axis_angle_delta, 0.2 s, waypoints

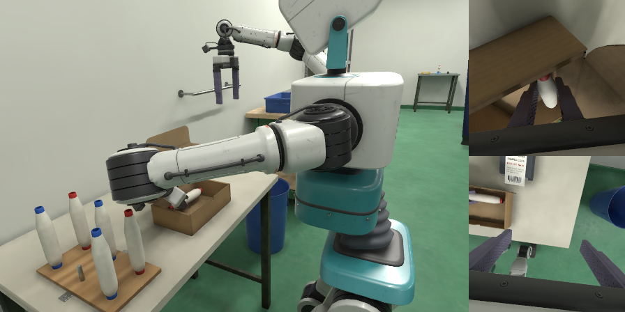R 524 -278 369, 0 0 -100, 0 -100 0, 128. L 557 47 46, 26 -66 -71, 93 -3 37, 32. Base. Camera -34 701 515, 46 -83 -33, -88 -47 -4

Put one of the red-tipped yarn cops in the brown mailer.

right position: 0.1 0.0 0.1
left position: 0.1 0.0 -1.7; rotation: 0.86 -0.49 0.10 0.5; gripper: 3.0
base: 0.0 0.0 0.0
